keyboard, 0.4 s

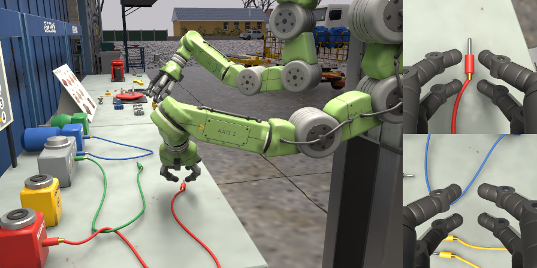R -182 228 1295, -57 77 -29, -45 0 89, 16, tips 18 -16 147, 18 16 146, -18 16 147, -18 -16 147. L -56 365 874, 2 77 64, 100 -1 -3, 16, tips 18 16 147, 18 -16 147, -18 -16 146, -18 16 147. Base. Camera 427, 0 28 96, 100 1 0

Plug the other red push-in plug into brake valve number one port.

R> x1 L> d1 f31 w13 x1
